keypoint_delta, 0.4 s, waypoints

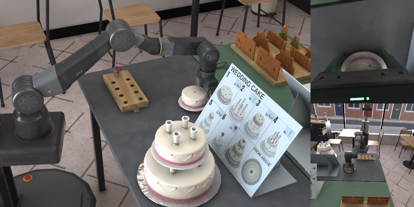R 227 1111 1544, 3 100 1, 35 0 -94, 100. Base. Camera 1913, 0 60 80, 100 0 0

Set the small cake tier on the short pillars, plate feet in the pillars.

R469500485497500498504500501
